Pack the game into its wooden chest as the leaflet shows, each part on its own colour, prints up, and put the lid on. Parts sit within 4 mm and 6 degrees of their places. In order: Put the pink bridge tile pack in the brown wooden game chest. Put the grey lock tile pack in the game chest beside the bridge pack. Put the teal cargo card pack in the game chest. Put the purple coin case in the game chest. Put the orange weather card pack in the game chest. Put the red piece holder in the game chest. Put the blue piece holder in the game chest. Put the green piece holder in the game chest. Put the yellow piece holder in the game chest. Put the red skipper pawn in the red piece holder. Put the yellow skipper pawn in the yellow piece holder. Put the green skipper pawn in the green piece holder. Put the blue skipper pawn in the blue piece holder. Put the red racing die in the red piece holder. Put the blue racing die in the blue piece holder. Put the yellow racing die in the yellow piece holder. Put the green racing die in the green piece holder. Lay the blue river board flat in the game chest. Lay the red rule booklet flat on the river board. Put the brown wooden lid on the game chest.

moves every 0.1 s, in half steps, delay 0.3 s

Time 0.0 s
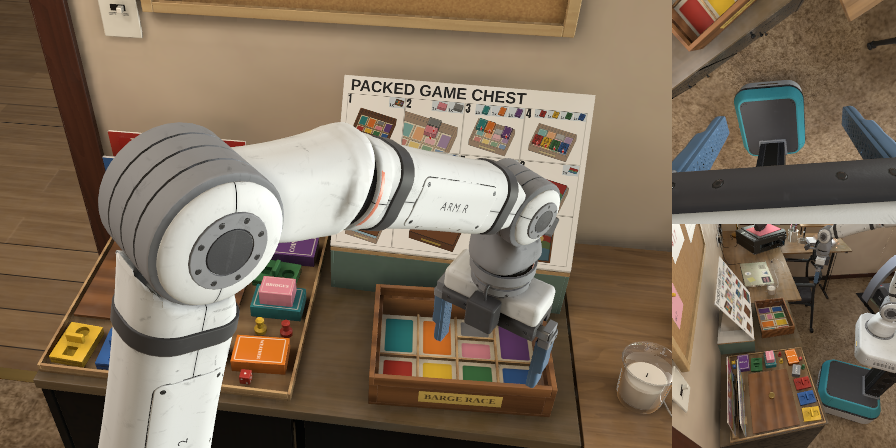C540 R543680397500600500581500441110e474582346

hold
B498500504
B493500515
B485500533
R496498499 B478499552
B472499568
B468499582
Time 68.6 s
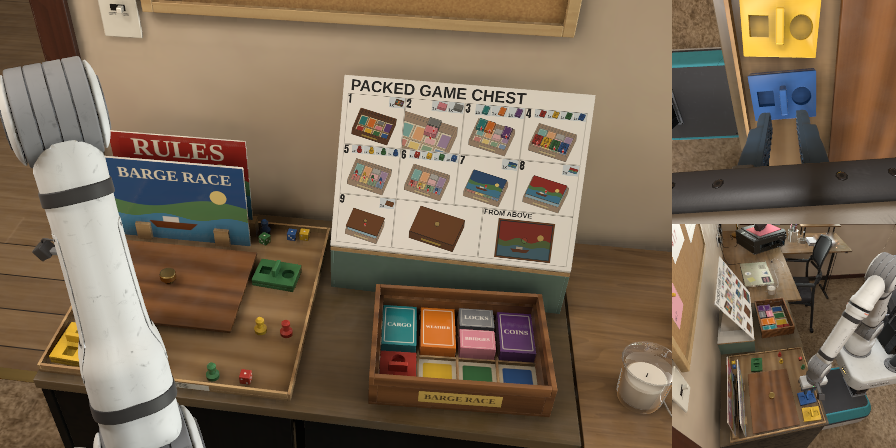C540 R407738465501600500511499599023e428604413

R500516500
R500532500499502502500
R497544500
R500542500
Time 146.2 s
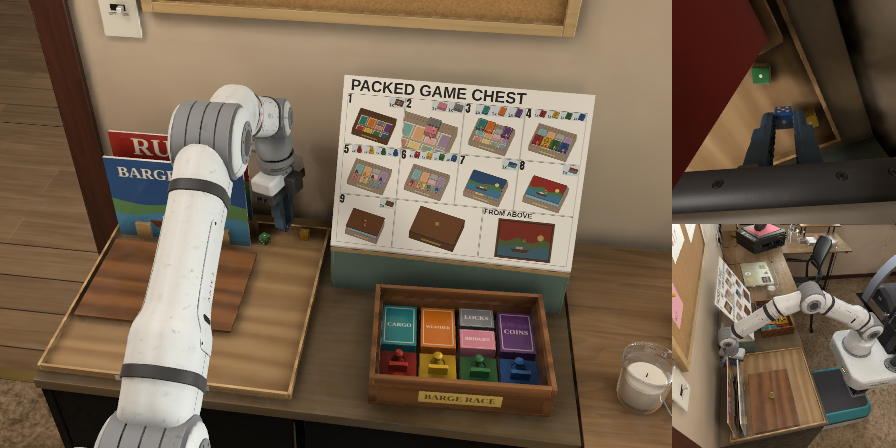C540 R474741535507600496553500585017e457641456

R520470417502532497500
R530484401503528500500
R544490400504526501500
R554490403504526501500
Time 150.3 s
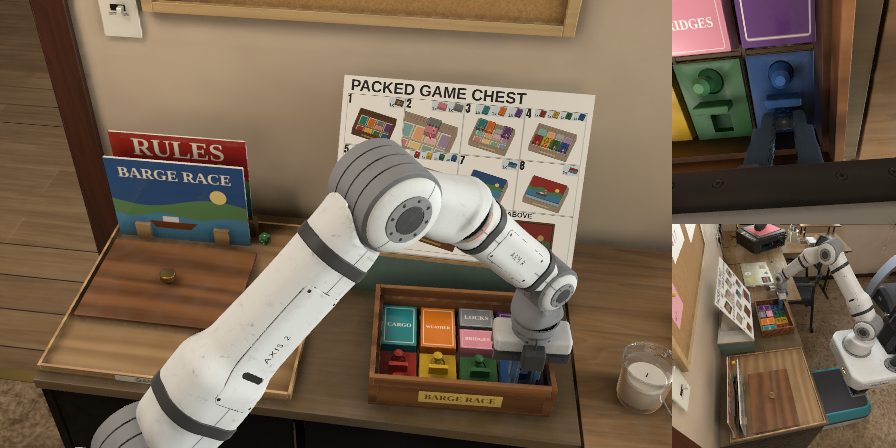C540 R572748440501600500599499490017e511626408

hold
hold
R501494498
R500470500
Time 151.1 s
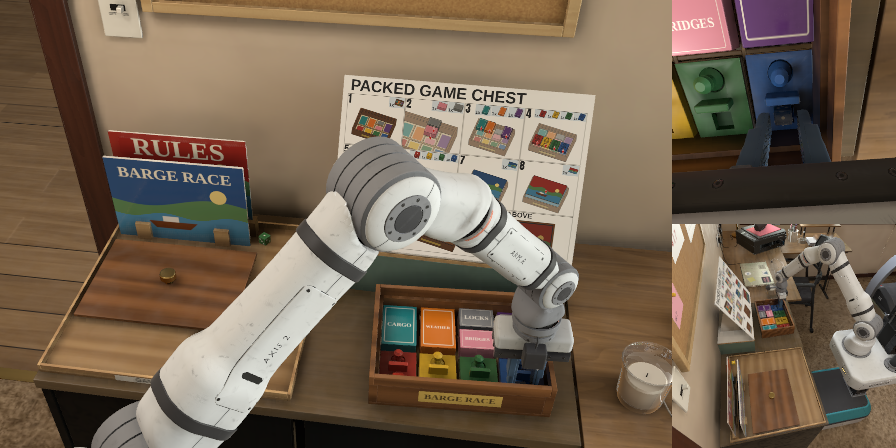C540 R572745440501600500599499490025e510625407

R408484557498502499505
R405490558
R405492558
R405492558
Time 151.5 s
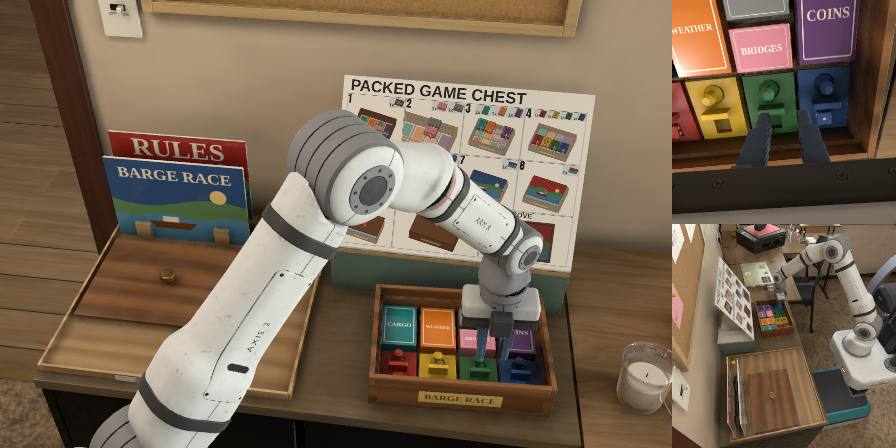C540 R558738449502600500599498489025e500618409

R404490556500502500500
R404492556
R404494556
R405494555498500499500
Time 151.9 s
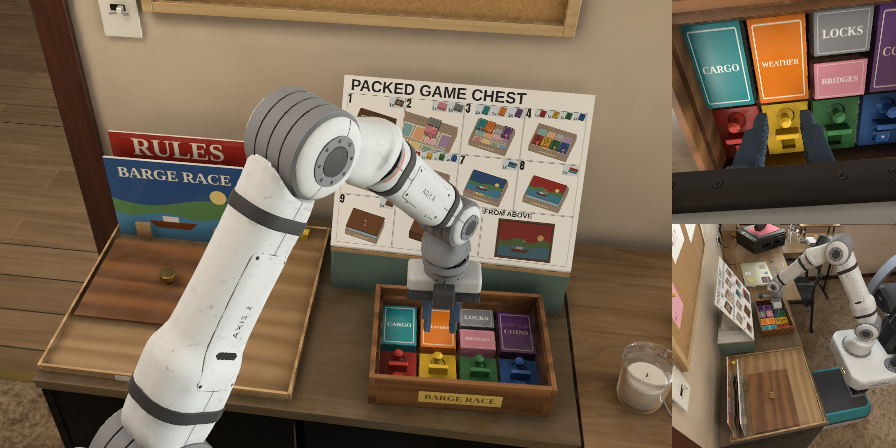C540 R538736462502600499599498489030e490614414

R405492555
R404494556
R405496558500500500500
R405498558
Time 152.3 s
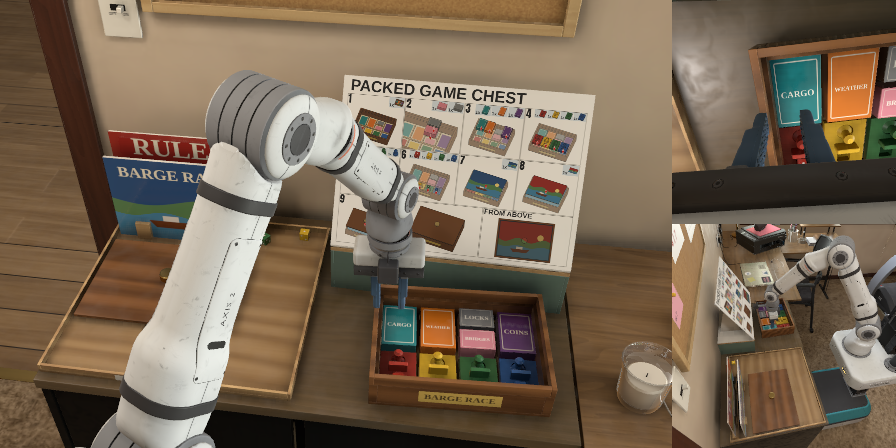C540 R518734474504600498599496488030e479611419

R407498559500500500500
R411498564498502499500
R414498570
R424502580
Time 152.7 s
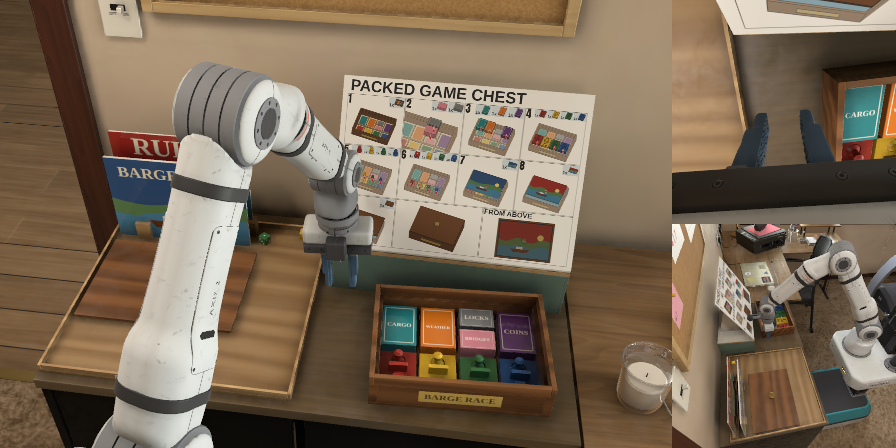C540 R498734487505600498599495488030e469611424

R436506587499502502500
R460512596498502503500
R480518602498504503500
R503520599498504506500
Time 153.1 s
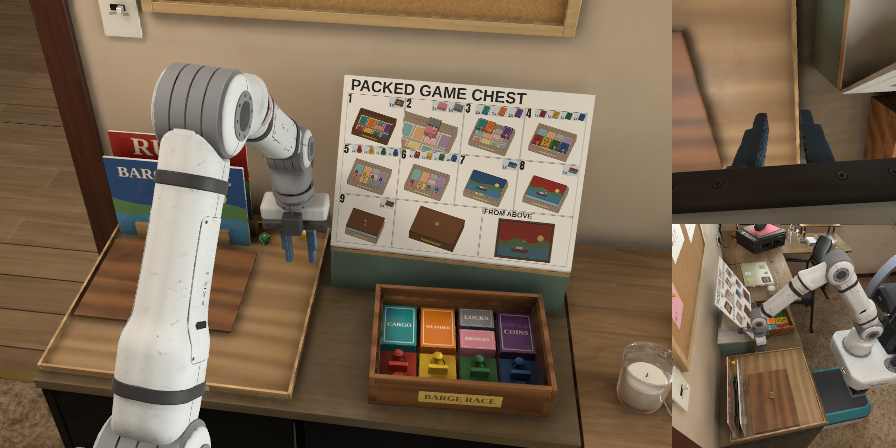C540 R482734502505600497599494487030e461615433

R515520591498504506500
R520516577499504504500
R517514565499504504500
R513518554500504503500
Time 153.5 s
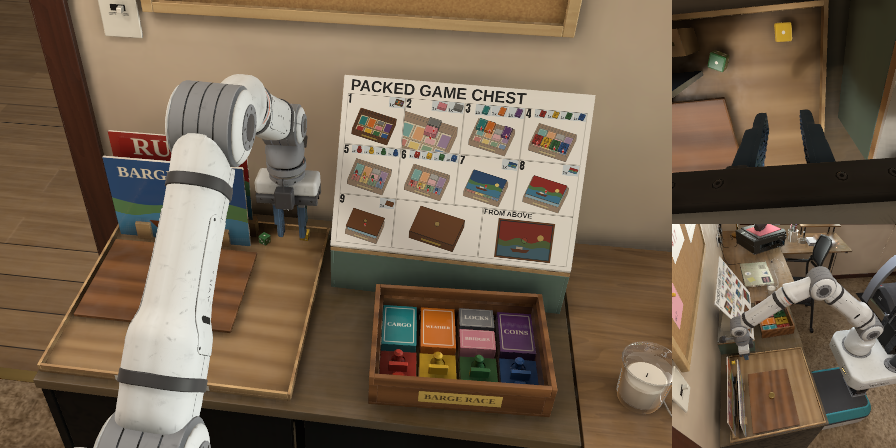C540 R479737523502600494599497485030e460628447

R511520544500502503500
R507514526
hold
hold
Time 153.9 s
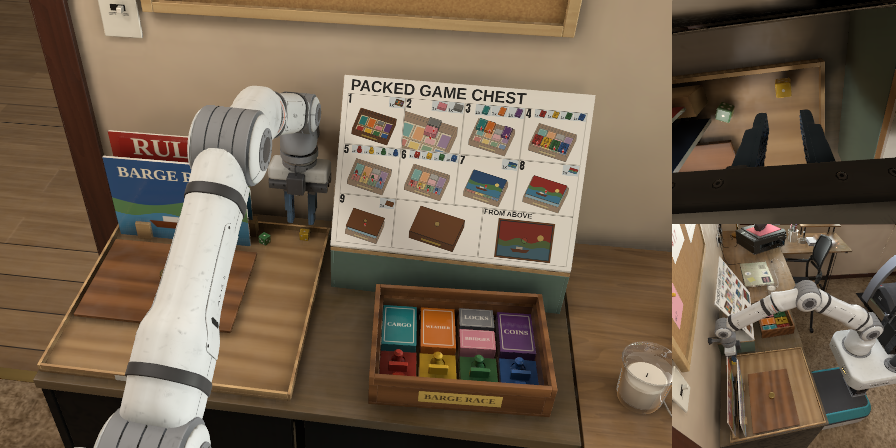C540 R482741536500600493598499482030e464643457

hold
R499520502500502500500
R499540502
R499546502
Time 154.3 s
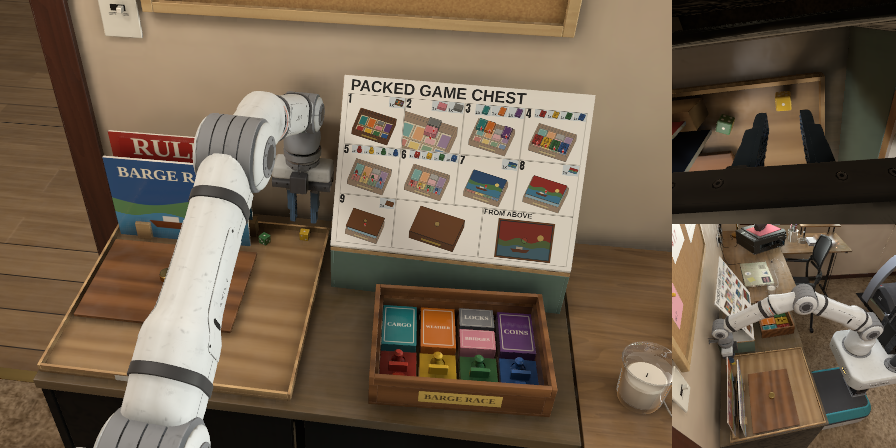C540 R483742538499600493598500482030e465647459

R498536499
R498518499
R500506500
hold
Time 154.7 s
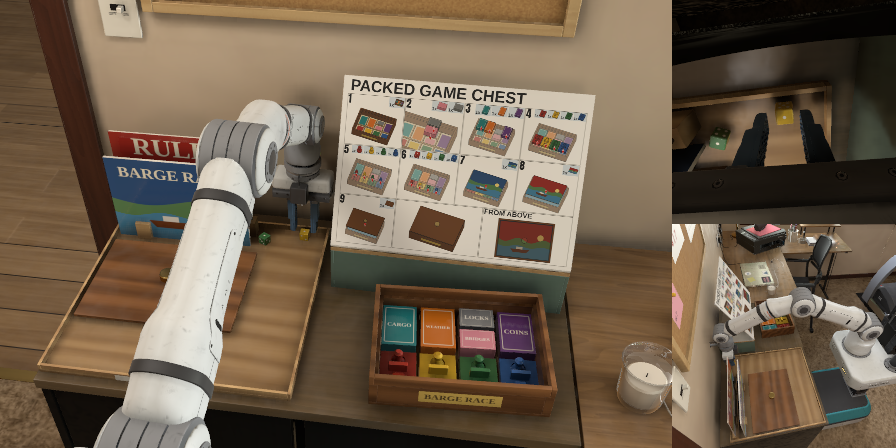C540 R483750539499600492598500481030e465651461

R501500498502500501470
hold
R500500500500500500500
hold
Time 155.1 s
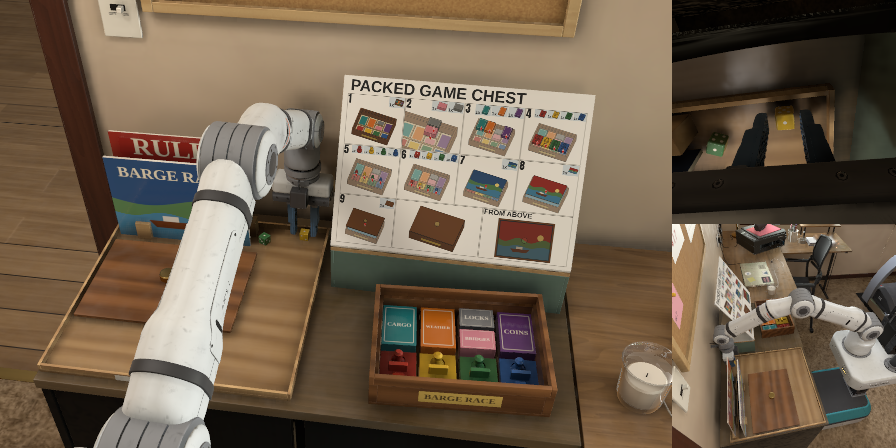C540 R483751539499600493598500481030e465652461

hold
hold
R500488497
R500468497
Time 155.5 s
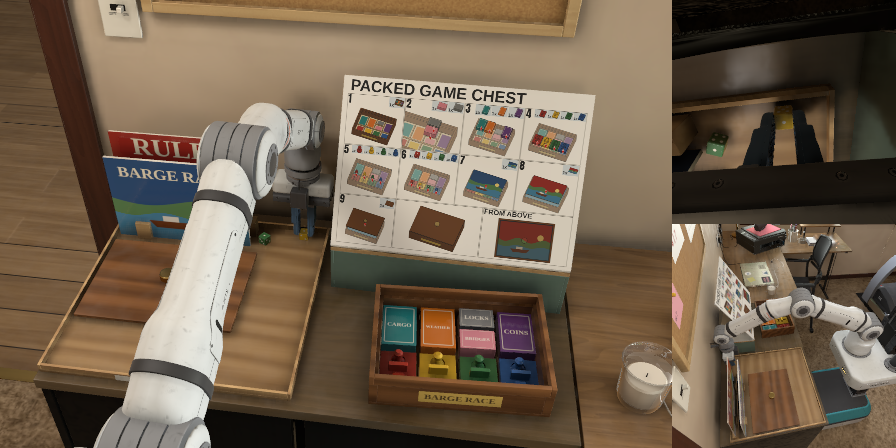C540 R483751539499600493598500481017e465652461

R498456486
R493460467500500497500
R490472451499498494500
R488478444499498494500
R489482443501498496500
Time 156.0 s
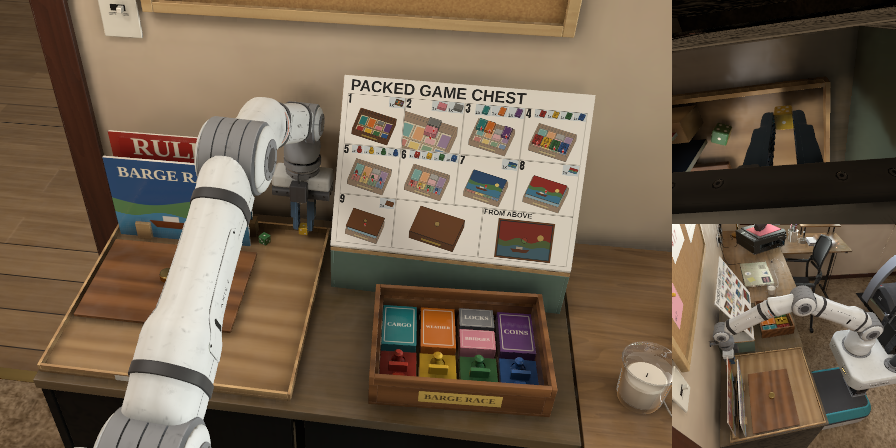C540 R483746538499600493598500481017e465648459

R488482444500498497500
R488480442500498497500
R487480439500498497500
R496476428500498497500
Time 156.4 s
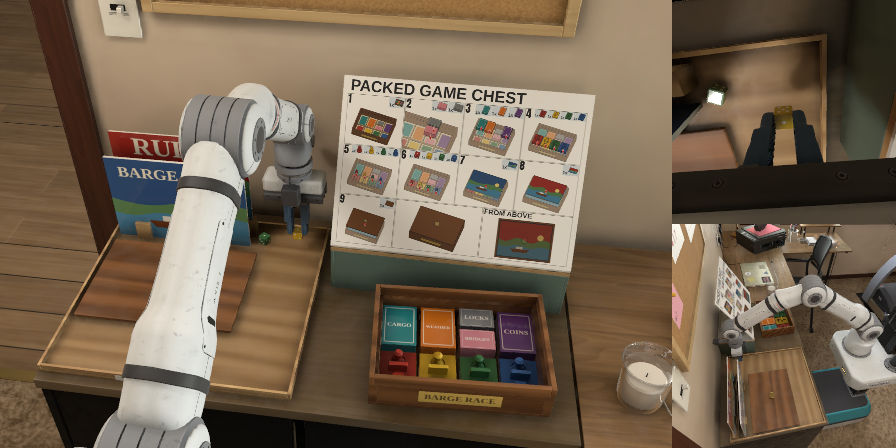C540 R480741527502600494598497482017e462635452

R511474412500498497500
R535476405
R557482410500498500500
R573490418499498502500
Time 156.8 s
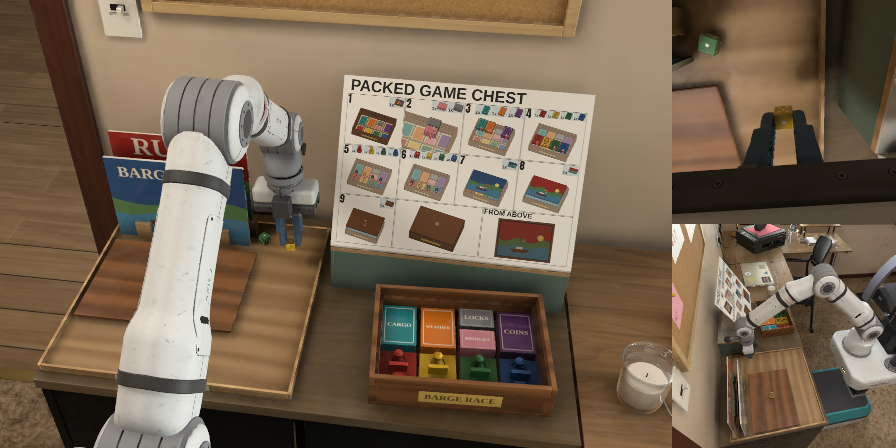C540 R478737514505600494599495484017e460624443

R579492423498498503500
R582492422
R581492424499498502500
R581494424499498502500
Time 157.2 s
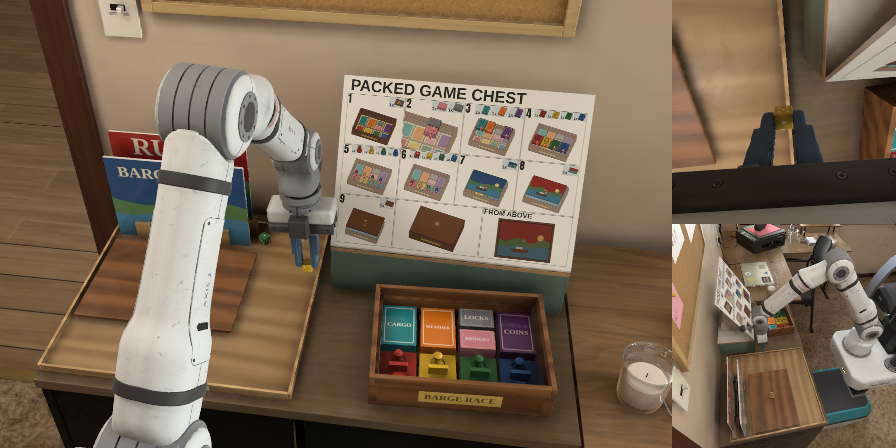C540 R488733495505600495599495485017e464614430

R581498421499498502500
R581500421499498502500
R579504423499498502500
R578510421499498502500
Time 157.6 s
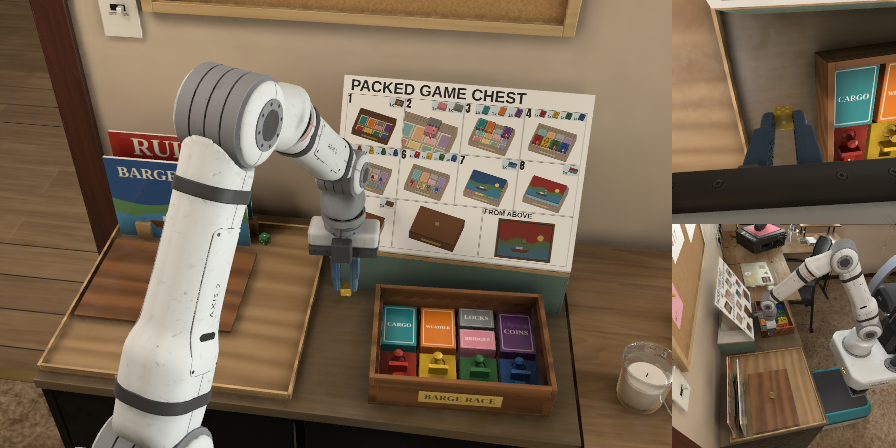C540 R505732478502600494599497487017e471610421

R579516423499498502500
R577520426499498502500
R573526428
R560528441
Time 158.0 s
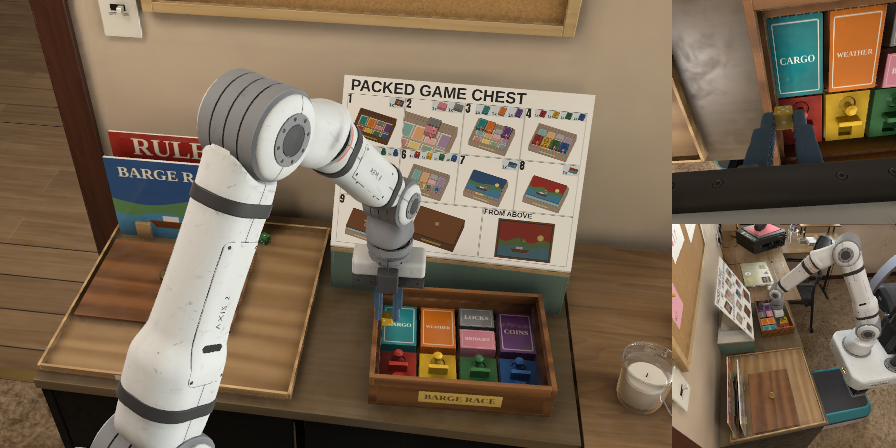C540 R521733461501600494599499488017e479608414

R544526458499498502500
R526518477
R510510490
hold
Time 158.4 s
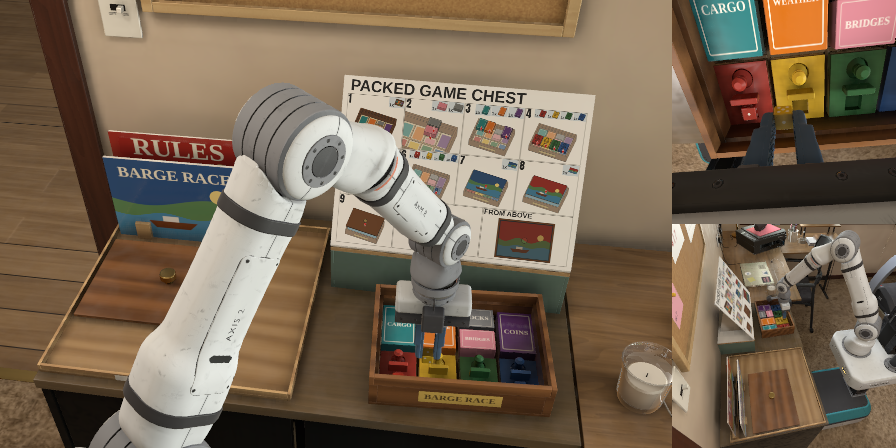C540 R536738446499600494599500489017e488611409

hold
hold
R500518500
R498538499
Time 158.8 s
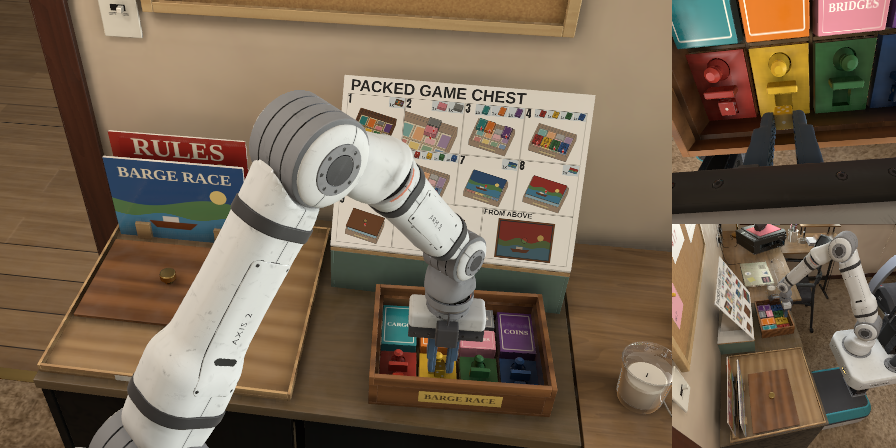C540 R539741443499600493599501490017e491612409

R500540500
R500528500
R500512500
hold
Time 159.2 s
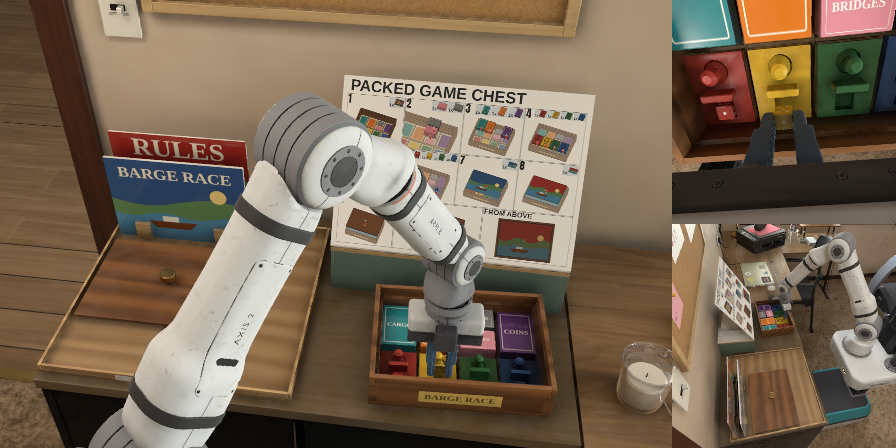C540 R539744443499600493599501490017e493614410

R500500500
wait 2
R500504500
R500508500500502500510
R501506498500502500508
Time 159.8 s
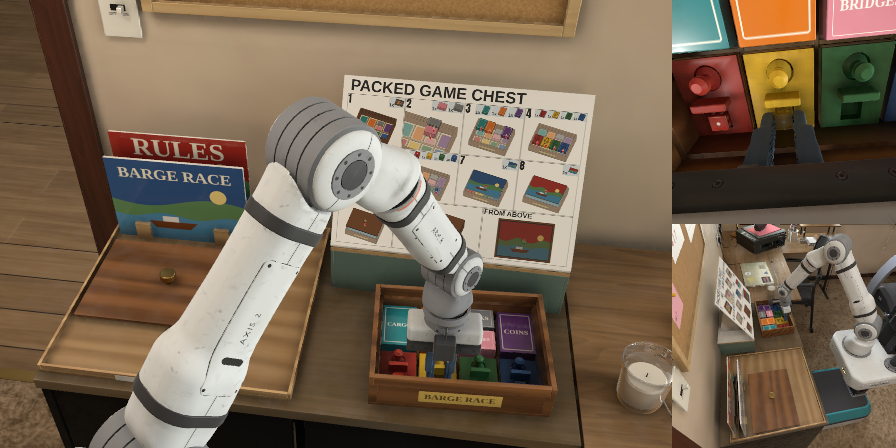C540 R539748443499600493599500490017e495616412

hold
hold
R499494502
R500470503
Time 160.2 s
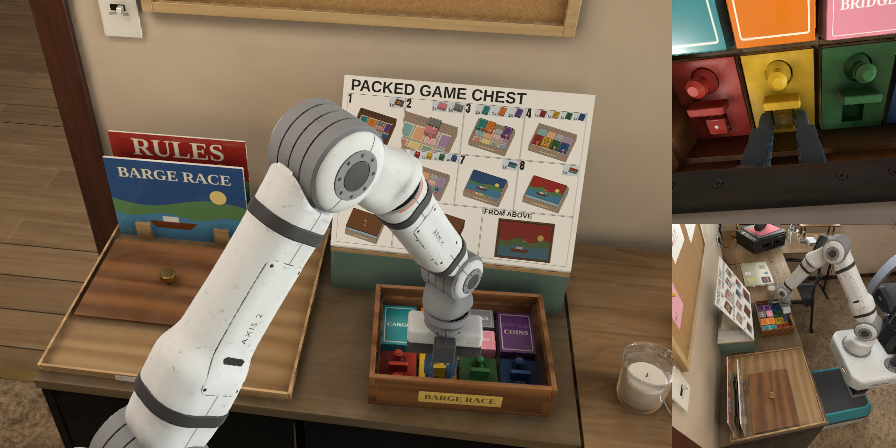C540 R539749443499600493599500489025e496616412

R497444508501498498500
R475440531500490500500
R450452557500482500500
R431468573498478499500
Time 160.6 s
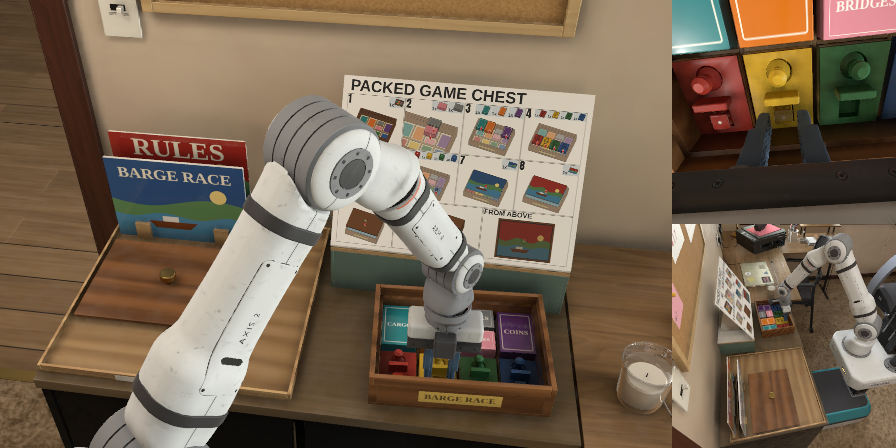C540 R539745443499600493599500489025e494615411

R423478571498476499508
R418484570498476499500
R416488571498476499500
R412492568498476499500
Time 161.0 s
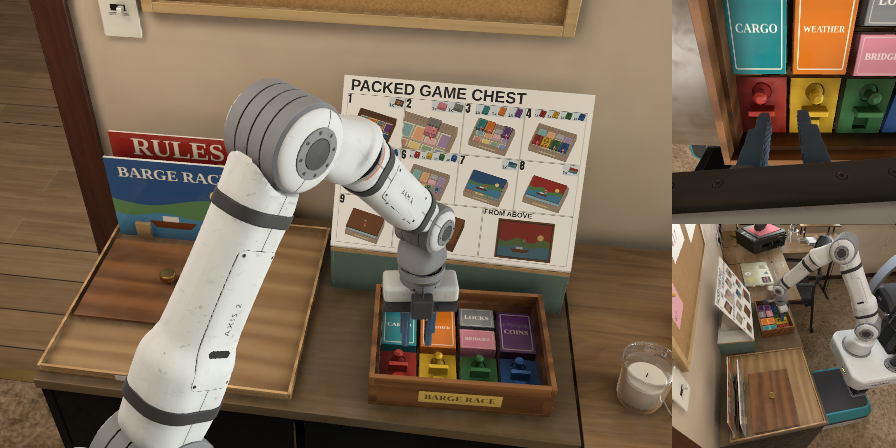C540 R528736455501600493600499502025e485610412

R412496565500478497500
R412500565500478497500
R412502565500478497500
R414504570500478500500
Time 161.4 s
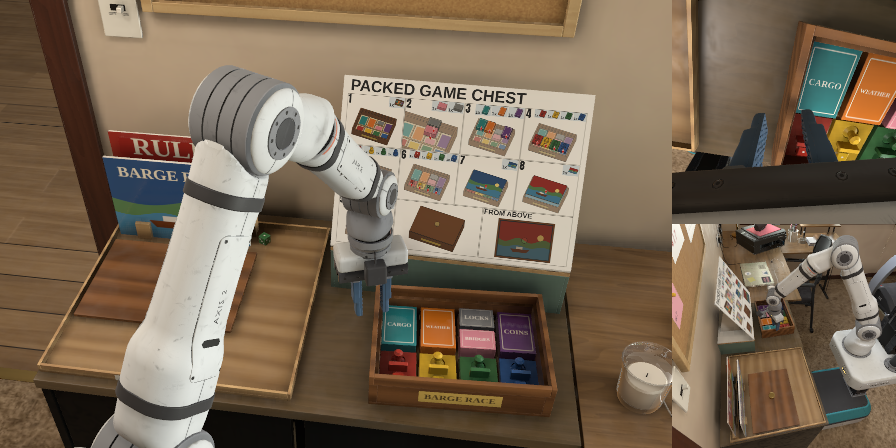C540 R511734470504600491598498519033e475609418

R417504572500476500500
R425508578500474500500
R433512587500474500500
R445514594500472503500
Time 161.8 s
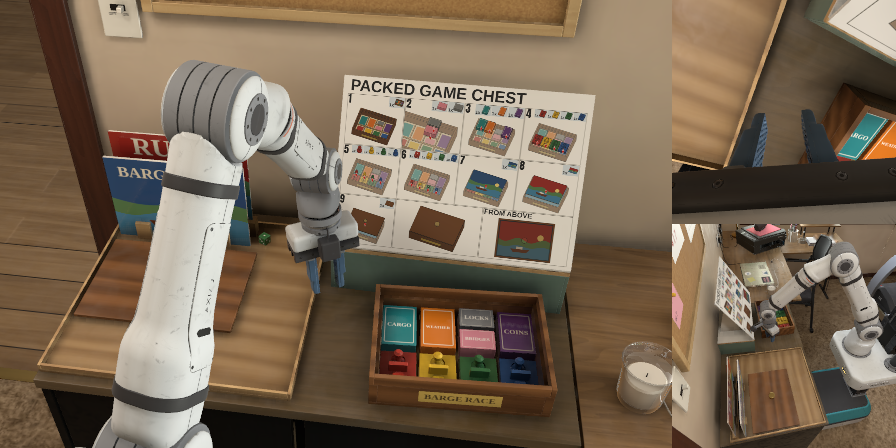C540 R493734485507599492594496535033e466611425

R456516600499470504500
R468518605499470504500
R475518605499470504500
R478518598500466503500
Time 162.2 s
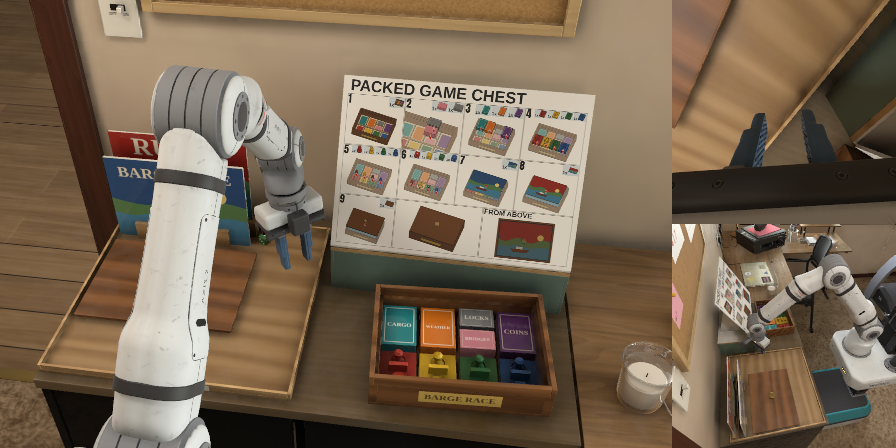C540 R480737504508599493585497553033e460618436

R481518585502464501500
R485520567501464506500
R487522551500464510500
R487520538500466516500
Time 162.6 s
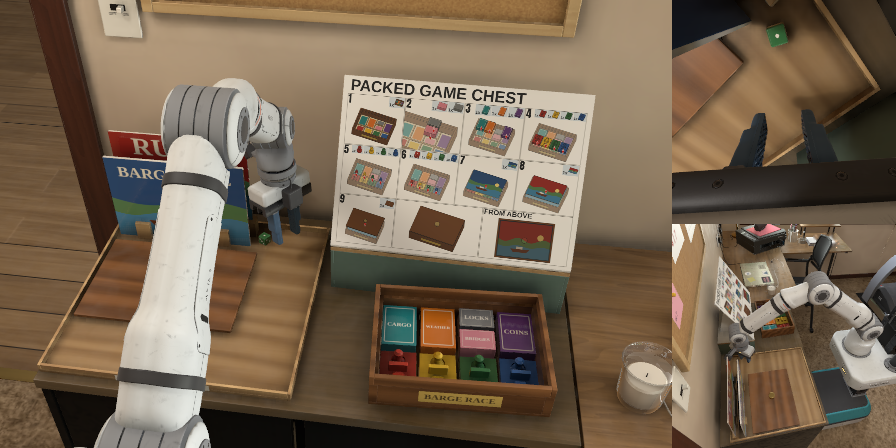C540 R475741525508599493570500572033e458631450

R484518530502468520500
R483514522505470522500
R479508514510474526500
R476500504512480527500
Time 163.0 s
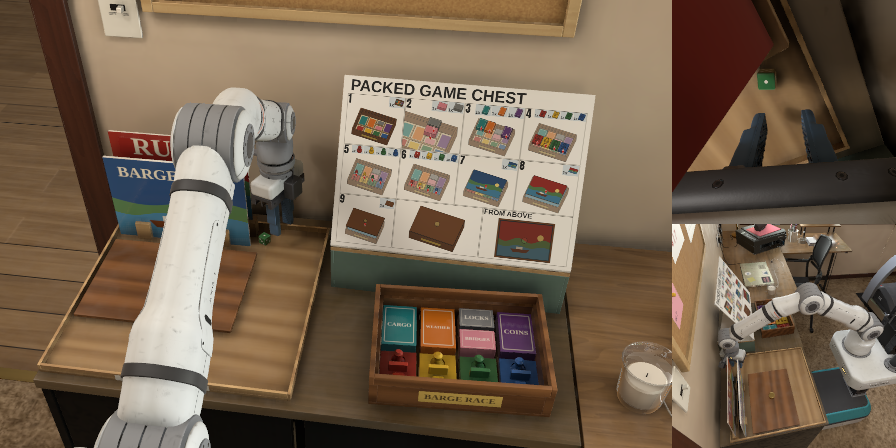C540 R472745536501600494549505587033e458642457

R475496496514486527500
R478494493514492524500
R479496491512496520500
R482500491512496517500
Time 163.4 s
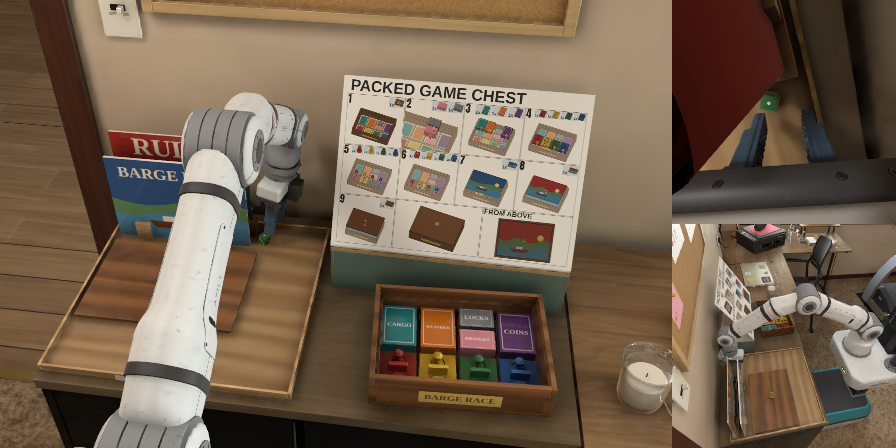C540 R467747538483599500532506594033e461645458

R485504490510498516500
hold
R497500498503500502500
hold
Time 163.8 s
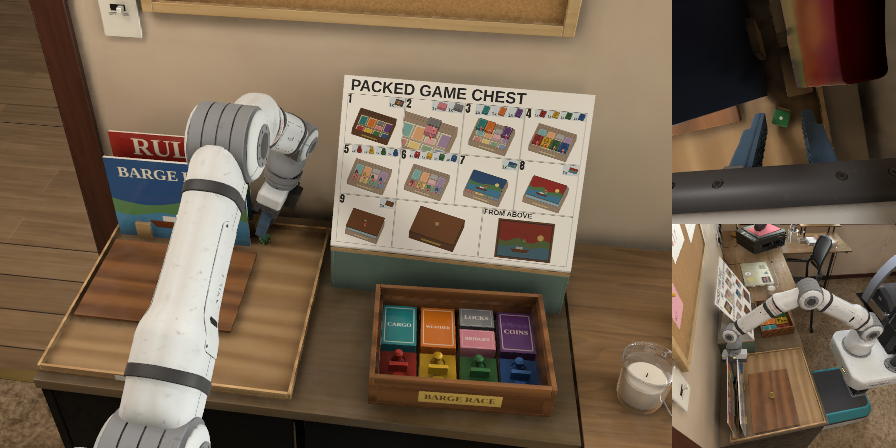C540 R463746536470595508528501596033e463641455

hold
R500510500499500502500
R500518500
R500522500
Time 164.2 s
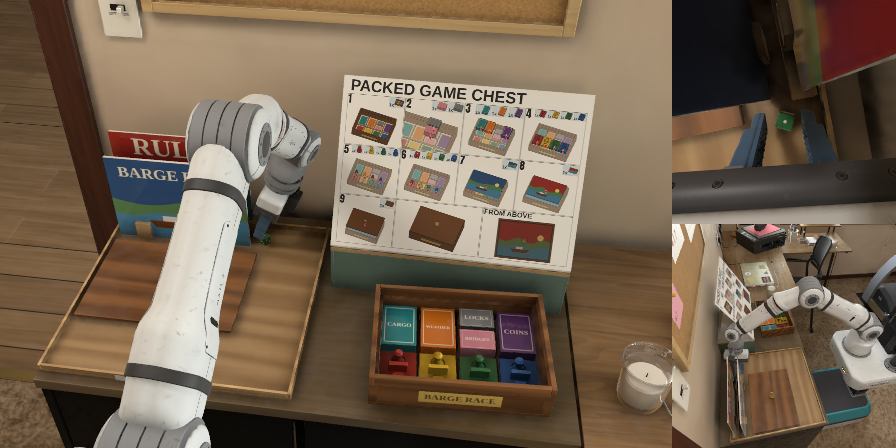C540 R462746536467594510528499596033e464639454

R498518499
hold
R500502500
hold
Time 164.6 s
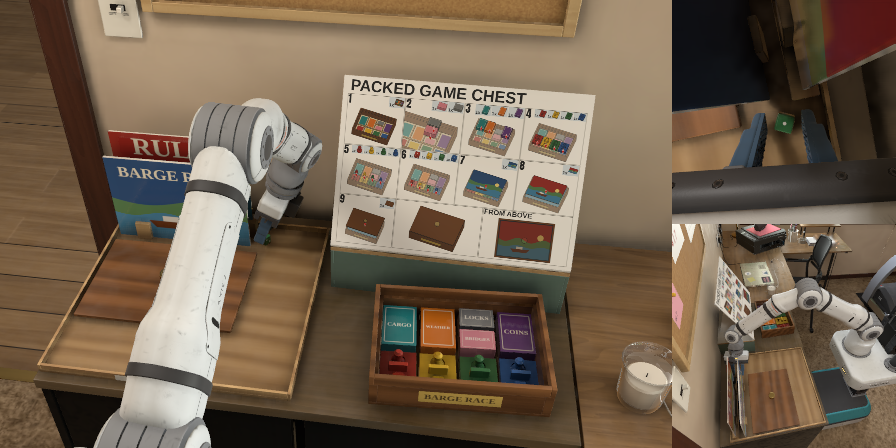C540 R462750536467594510528500596033e464641455

R500500500502500501467
R500500500
R500498500500500500500
hold
R500500500
